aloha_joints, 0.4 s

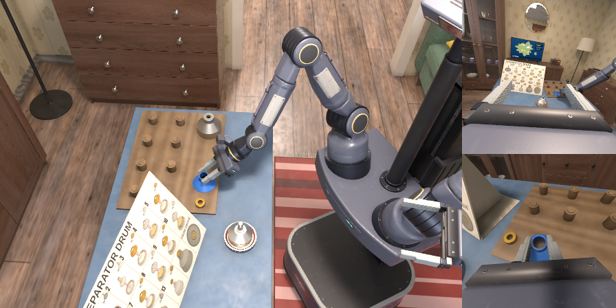R joints -6 30 -15 120 18 -26 153, 560 -262 54, 79 -10 -60, -12 -99 0, 31. L joints 19 -34 -21 116 60 77 89, 300 288 412, 77 -64 -7, -63 -77 8, 110. Torso joints 439. Base. Camera 816 534 1213, -25 -57 -78, -91 41 0
[0.335, -0.589, -0.358, 2.018, 1.051, 1.348, 1.560, 1.00, -0.113, 0.524, -0.255, 2.096, 0.321, -0.460, 2.678, 0.28, 0.439, 0.000, 0.000, 0.000]

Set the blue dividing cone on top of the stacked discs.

[0.335, -0.589, -0.358, 2.018, 1.051, 1.348, 1.560, 1.00, -0.367, 0.376, -0.438, 2.078, 0.585, -0.276, 2.441, 0.20, 0.439, 0.000, 0.000, 0.000]
